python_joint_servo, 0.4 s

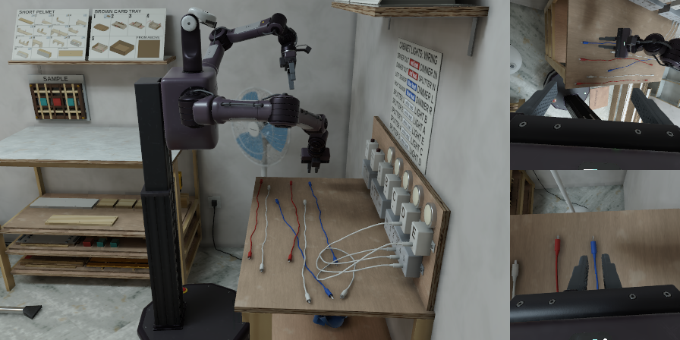R joints 95 24 -114 88 -37 16 -106, 525 44 950, 3 54 -84, 100 -6 0, 19. L joints 159 56 -136 97 -77 58 129, 460 263 1274, 6 -50 -87, -7 -87 49, 110. Torso joints 778. Base. Camera 204 -1640 1622, 4 93 -37, 100 -5 -1
right.servo_j([1.656, 0.421, -1.986, 1.544, -0.640, 0.283, -1.857])
right.gripper.move(0.019)
left.servo_j([2.782, 0.971, -2.382, 1.696, -1.349, 1.004, 2.244])
left.gripper.move(0.110)
torso.move(0.778)
base.move(0.000, 0.000, 0.000)

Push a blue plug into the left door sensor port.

right.servo_j([1.601, 0.386, -2.004, 1.500, -0.604, 0.257, -1.881])
